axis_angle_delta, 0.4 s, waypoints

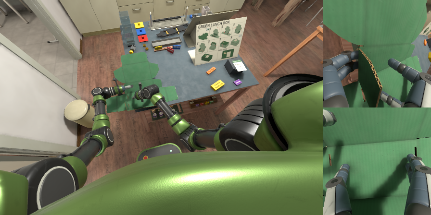R 566 9 21, 44 -5 -89, -5 -100 3, 126, tips 0 -75 145, 12 74 147, -12 74 147. L 663 86 41, 49 -63 -60, -37 -77 52, 47, tips 0 31 129, 12 -34 132, -12 -33 132. Base. Camera 91 -14 821, 39 -10 -91, -26 -97 0

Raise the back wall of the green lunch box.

right position: -0.2 -0.1 -0.8; rotation: 0.36 0.93 -0.05 0.5; gripper: 11.8; thumb: 0.0 0.2 0.1; index: 0.0 -0.1 0.0; middle: 0.0 -1.1 0.4
left position: -3.4 0.1 2.1; rotation: 0.01 -1.00 -0.05 19.1; gripper: 3.0; thumb: 0.0 0.0 0.0; index: 0.0 1.1 -0.3; middle: 0.0 0.6 -0.3
base: 0.0 0.0 0.0
